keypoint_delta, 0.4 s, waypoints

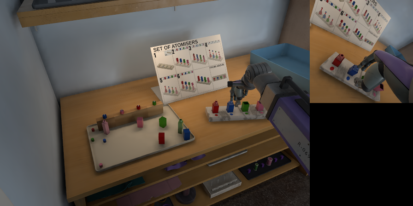R 331 567 802, 0 100 2, 2 -2 100, 29, tips 15 25 122, 23 69 123, 7 70 123, -9 31 78, -18 32 70. Base. Camera 1466, -3 57 82, 100 5 0

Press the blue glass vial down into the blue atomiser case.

R499500502502499492502500501t500500500i501501501m500500500r500500499l500500500 B500500500
